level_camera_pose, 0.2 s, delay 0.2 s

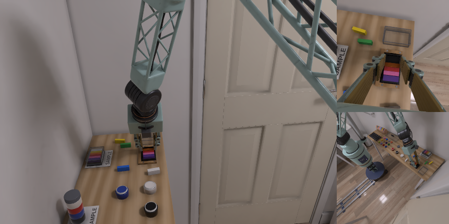R -102 570 851, -5 87 48, 99 0 10, 45. Camera 618, -1 44 90, 100 3 0
R474642463495587548599500510045

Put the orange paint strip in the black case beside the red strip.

R475643462495587549599500510040
